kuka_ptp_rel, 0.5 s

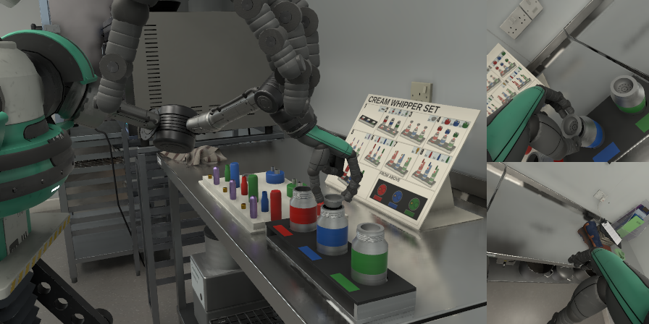R joints 121 95 -73 121 -90 101 -146, 339 -403 398, -1 0 -100, 98 -19 -1, 96, tips 15 -12 123, 21 106 124, 4 106 125, -13 107 122, -28 104 102. L joints 60 32 -54 101 32 -92 58, 555 115 150, 0 0 -100, -99 -15 0, 37, tips 15 -20 124, 24 -71 125, 7 -72 125, -10 -41 61, -21 -40 55. Torso joints 343. Base. Camera 351 -692 426, 5 97 -25, 100 -6 -3

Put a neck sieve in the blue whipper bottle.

R: PTP_REL {A1 -0.04, A2 0.03, A3 -0.05, A4 0.03, A5 -0.03, A6 -0.06, A7 0.01}
L: PTP_REL {A1 -0.49, A2 0.61, A3 -1.52, A4 -0.25, A5 -0.29, A6 1.76, A7 0.97}
L: GRIP(22.5)
